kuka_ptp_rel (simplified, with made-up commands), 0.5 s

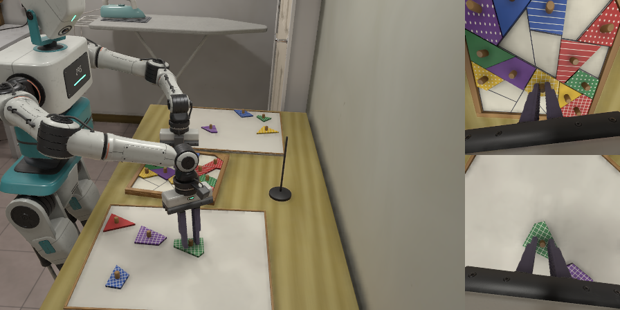R joints 96 47 -115 71 -86 72 83, 565 -399 31, 6 -10 -99, -87 -50 0, 24. L joints 79 2 -86 71 81 -82 -14, 485 -72 35, 1 -13 -99, 99 12 0, 12. Torso joints 380. Base. Camera 692 -1270 832, -2 86 -51, 100 5 4

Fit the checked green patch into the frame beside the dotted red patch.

R: PTP_REL {A1 0.43, A2 0.16, A3 0.10, A4 0.26, A5 0.03, A6 0.45, A7 0.04}
R: GRIP(0.0)
L: PTP_REL {A1 0.33, A2 0.09, A3 0.27, A4 0.30, A5 0.18, A6 -0.38, A7 0.15}
L: GRIP(23.9)
